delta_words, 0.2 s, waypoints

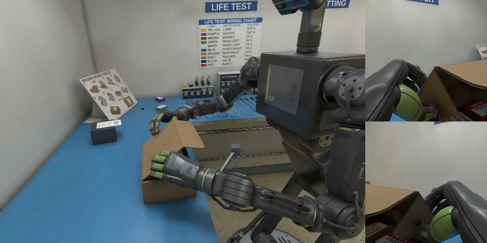R -93 345 730, -26 52 -81, -72 -66 -20, 27, tips 14 29 123, 21 70 125, 4 71 125, -12 69 122, -27 68 109. L -60 349 522, -50 52 69, 74 67 4, 39, tips 15 -19 124, 21 -73 125, 5 -74 125, -13 -73 122, -27 -75 109. Base. Camera 1365, -2 38 93, 100 4 0

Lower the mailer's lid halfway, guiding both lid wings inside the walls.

R left 2 down 3 tipaway 0 open 2t501498501i500501500m500498499r500500500l500499500 L left 1 down 1 near 1 tipaway 0 close 9t501491499i500503500m499502500r500505500l500505500
